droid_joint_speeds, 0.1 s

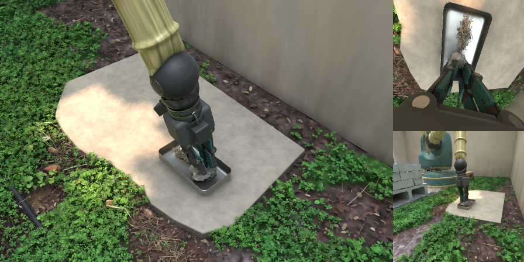R joints 112 21 -26 91 -114 15 7, 682 -663 79, 18 -14 -97, 97 -12 20, 14. Torso joints 33. Camera 279 -1078 721, 49 53 -69, 74 -67 1

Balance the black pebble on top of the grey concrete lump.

[-0.02, 0.01, 0.01, -0.02, 0.01, -0.01, -0.01, 0.90, 0.000]
